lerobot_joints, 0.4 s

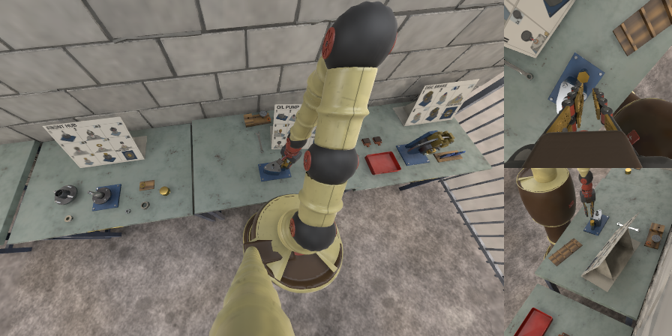R joints 8 39 -7 146 160 -2 -116, 386 -54 139, 0 -2 -100, -79 -61 1, 20. Torso joints 405. Base. Camera 36 185 1021, 37 -5 -93, -12 -99 0
{"j1.pos": 8.2, "j2.pos": 39.0, "j3.pos": -7.4, "j4.pos": 145.8, "j5.pos": 159.5, "j6.pos": -2.5, "j7.pos": -115.6, "grip.pos": 15, "t1.pos": 405.1, "forward.pos": 0.0, "left.pos": 0.0, "turn_left.pos": 0.0}

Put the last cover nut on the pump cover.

{"j1.pos": 9.1, "j2.pos": 39.1, "j3.pos": -7.9, "j4.pos": 145.8, "j5.pos": 165.6, "j6.pos": -3.1, "j7.pos": -123.2, "grip.pos": 47, "t1.pos": 405.2, "forward.pos": -0.1, "left.pos": 0.2, "turn_left.pos": 0.0}
